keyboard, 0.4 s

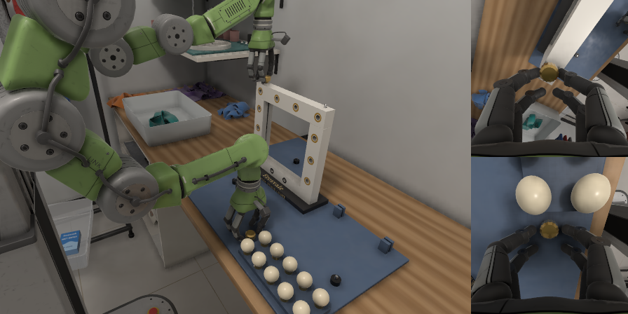R 42 585 613, 1 100 0, -86 1 -51, 40, tips 19 -28 147, 18 28 147, -18 27 147, -18 -28 146. L 90 256 993, 2 100 -2, -48 0 -88, 22, tips 18 18 147, 18 -20 146, -18 -13 145, -18 13 145. Base. Camera 1391, 1 50 87, 100 -2 0

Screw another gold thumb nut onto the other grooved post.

R> f1 x10 thumb 0 5 0 index 0 -6 0 middle 0 -6 0 ring 0 8 -1 L> x16 thumb 1 1 1 index 0 -1 1 middle 0 -2 1 ring 0 2 1
